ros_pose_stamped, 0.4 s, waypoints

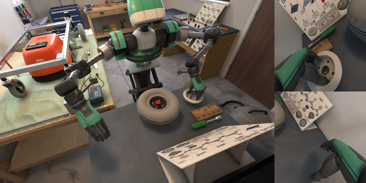R 584 -436 194, 0 0 -100, 89 46 0, 95, tips 15 -8 124, 21 102 126, 4 102 125, -12 103 122, -27 100 104. L 486 171 48, 1 0 -100, -100 -2 -1, 46, tips 16 -1 126, 16 -80 129, 7 -44 75, -10 -40 66, -22 -39 60. Base. Camera 939 -349 690, -70 20 -69, 34 94 -7
right_pose: {position: {x: 0.5837, y: -0.4357, z: 0.1935}, orientation: {x: 0.519, y: 0.855, z: 0.001, w: 0.001}}
right_gripper: {position: 0.0953}
right_thumb: {thumb_x: 0.0151, thumb_y: -0.0084, thumb_z: 0.1239}
right_index: {index_x: 0.0208, index_y: 0.1018, index_z: 0.1255}
right_middle: {middle_x: 0.0041, middle_y: 0.1018, middle_z: 0.1252}
right_ring: {ring_x: -0.0123, ring_y: 0.1027, ring_z: 0.1216}
right_little: {little_x: -0.0274, little_y: 0.1005, little_z: 0.1044}
left_pose: {position: {x: 0.4860, y: 0.1714, z: 0.0480}, orientation: {x: -0.714, y: 0.700, z: -0.004, w: 0.002}}
left_gripper: {position: 0.0463}
left_thumb: {thumb_x: 0.0156, thumb_y: -0.0007, thumb_z: 0.1263}
left_index: {index_x: 0.0162, index_y: -0.0804, index_z: 0.1288}
left_middle: {middle_x: 0.0065, middle_y: -0.0436, middle_z: 0.0745}
left_ring: {ring_x: -0.0097, ring_y: -0.0404, ring_z: 0.0662}
left_little: {little_x: -0.0215, little_y: -0.0392, little_z: 0.0599}
base: {forward: 0.0000, left: 0.0000, turn_left: 0.000}

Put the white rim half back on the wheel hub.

right_pose: {position: {x: 0.5834, y: -0.4358, z: 0.1937}, orientation: {x: 0.519, y: 0.855, z: 0.001, w: 0.001}}
right_gripper: {position: 0.0954}
right_thumb: {thumb_x: 0.0148, thumb_y: -0.0094, thumb_z: 0.1242}
right_index: {index_x: 0.0209, index_y: 0.1024, index_z: 0.1249}
right_middle: {middle_x: 0.0041, middle_y: 0.1016, middle_z: 0.1252}
right_little: {little_x: -0.0278, little_y: 0.1019, little_z: 0.1036}
left_pose: {position: {x: 0.4859, y: 0.1713, z: 0.0490}, orientation: {x: -0.714, y: 0.700, z: -0.004, w: 0.002}}
left_gripper: {position: 0.0960}
left_thumb: {thumb_x: 0.0181, thumb_y: 0.0403, thumb_z: 0.1074}
left_index: {index_x: 0.0165, index_y: -0.1338, index_z: 0.1058}
left_ring: {ring_x: -0.0097, ring_y: -0.0404, ring_z: 0.0663}
left_little: {little_x: -0.0213, little_y: -0.0392, little_z: 0.0600}
